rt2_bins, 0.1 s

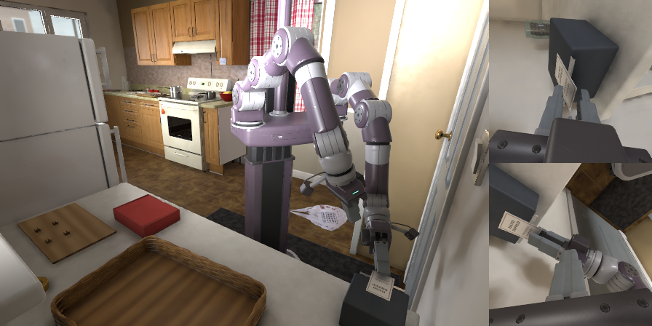R 550 -82 203, 4 42 -91, -99 11 0, 0. L 633 -40 80, 75 -53 -40, -24 35 -91, 23. Base. Camera 1005 -536 566, -88 30 -36, 32 95 1

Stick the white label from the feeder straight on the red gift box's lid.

0 128 128 128 128 128 128 255 130 125 128 128 128 128 194 128 128 128
